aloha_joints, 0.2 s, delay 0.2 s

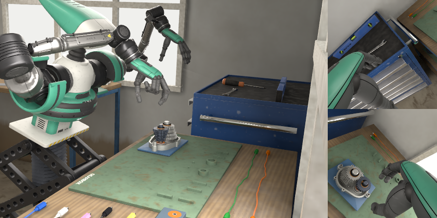R joints 150 57 -102 124 93 -74 55, 481 -118 179, 0 0 -100, 97 26 0, 54, tips 14 13 124, 24 82 125, 7 82 125, -9 40 65, -21 39 59. L joints 56 93 16 125 103 -102 37, 380 330 266, 0 0 -100, -100 0 0, 96, tips 15 12 123, 21 -106 124, 4 -106 125, -13 -107 122, -28 -104 102. Torso joints 119. Base. Camera 963 -1169 422, -37 90 -23, 92 39 5
[0.979, 1.625, 0.275, 2.180, 1.794, -1.786, 0.641, 1.00, 0.015, 0.012, 0.123, 0.021, -0.106, 0.124, 0.004, -0.106, 0.125, -0.013, -0.107, 0.122, -0.028, -0.104, 0.102, 2.622, 0.989, -1.785, 2.173, 1.622, -1.291, 0.954, 0.57, 0.014, 0.013, 0.124, 0.024, 0.082, 0.125, 0.007, 0.082, 0.125, -0.009, 0.040, 0.065, -0.021, 0.039, 0.059, 0.119, 0.000, 0.000, 0.000]

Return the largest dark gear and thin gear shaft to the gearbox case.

[0.980, 1.626, 0.275, 2.179, 1.794, -1.786, 0.640, 1.00, 0.015, 0.012, 0.123, 0.021, -0.106, 0.124, 0.004, -0.106, 0.125, -0.013, -0.107, 0.122, -0.028, -0.104, 0.102, 2.613, 1.097, -1.679, 2.233, 1.675, -1.390, 0.911, 0.63, 0.015, 0.009, 0.124, 0.024, 0.084, 0.125, 0.007, 0.084, 0.125, -0.009, 0.040, 0.065, -0.021, 0.039, 0.059, 0.119, 0.000, 0.000, 0.000]
